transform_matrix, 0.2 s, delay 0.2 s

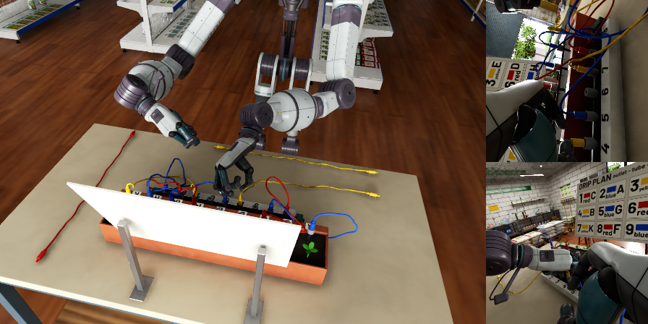R 756 -201 175, -27 67 -69, 86 49 14, 12, tips 24 35 133, 26 81 135, 9 54 93. L 885 -32 93, 54 39 -75, -69 71 -13, 10, tips 24 -37 133, 26 -80 135, 9 -55 97. Base. Camera 1589 101 861, -74 -13 -66, -21 98 4
right matrix: -0.432 0.861 -0.268 0.756 0.555 0.488 0.673 -0.201 0.711 0.142 -0.689 0.175; gripper: 0.012; thumb: 0.024 0.035 0.133; index: 0.026 0.081 0.135; middle: 0.009 0.054 0.093
left matrix: -0.485 -0.688 0.540 0.885 -0.583 0.715 0.386 -0.032 -0.651 -0.128 -0.748 0.093; gripper: 0.010; thumb: 0.024 -0.037 0.133; index: 0.026 -0.080 0.135; middle: 0.009 -0.055 0.097
base: 0.000 0.000 0.000

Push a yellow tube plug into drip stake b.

right matrix: -0.580 0.793 -0.187 0.746 0.613 0.576 0.542 -0.165 0.537 0.199 -0.819 0.190
left matrix: -0.451 -0.764 0.461 0.852 -0.682 0.628 0.374 -0.032 -0.575 -0.146 -0.805 0.152; index: 0.025 -0.080 0.135; middle: 0.009 -0.054 0.094
